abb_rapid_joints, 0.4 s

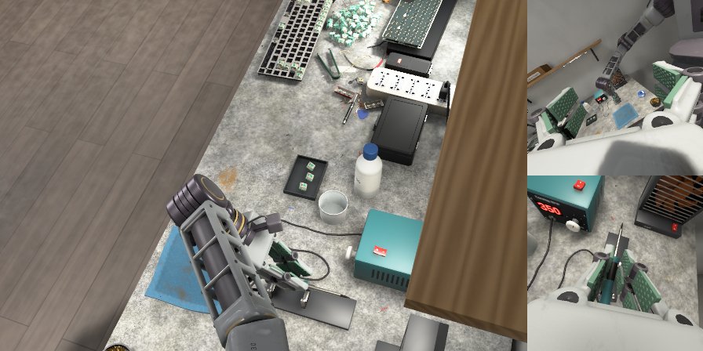R joints 57 63 -78 104 -140 105 131, 513 -474 92, 1 -67 -74, -100 -1 0, 16. L joints 24 30 -10 113 -60 83 -64, 458 80 397, -22 -97 -7, -95 23 -20, 112. Torso joints 352. Camera 105 -651 1032, 52 26 -81, 34 -94 -9
T_ROB_R: MoveAbsJ [56.7,63.0,-77.8,104.5,-140.5,105.1,131.3], vmax, fine, tool0;
T_ROB_R: g_MoveTo 15.9;
T_ROB_L: MoveAbsJ [23.6,30.0,-10.2,113.0,-59.8,83.0,-64.1], vmax, fine, tool0;
T_ROB_L: g_MoveTo 112.0;
Set_torso [351.5];

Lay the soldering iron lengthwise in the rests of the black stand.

T_ROB_R: MoveAbsJ [56.6,63.3,-77.8,104.7,-140.3,105.1,131.4], vmax, fine, tool0;
T_ROB_R: g_MoveTo 0.0;
